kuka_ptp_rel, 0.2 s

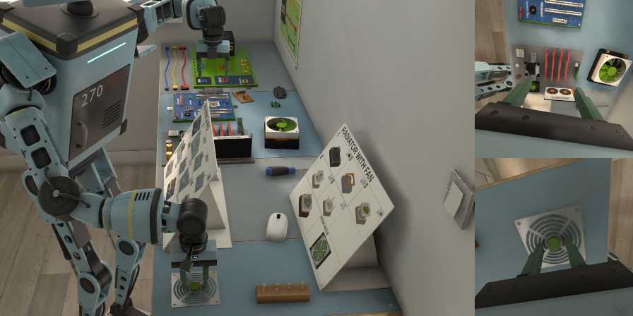R joints 61 27 -48 65 -131 89 -98, 555 -280 23, 0 0 -100, -85 -52 0, 42. L joints 117 103 -96 141 -88 97 -28, 241 420 264, 0 1 -100, 91 41 1, 82. Torso joints 489. Base. Camera 1070 -1150 1021, -36 77 -53, 90 43 2

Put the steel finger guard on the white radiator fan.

R: PTP_REL {A1 -0.09, A2 -0.38, A3 -0.28, A4 -0.88, A5 -0.15, A6 -0.74, A7 -0.21}
L: PTP_REL {A1 -0.01, A2 0.01, A3 -0.02, A4 -0.03, A5 -0.01, A6 -0.02, A7 -0.05}
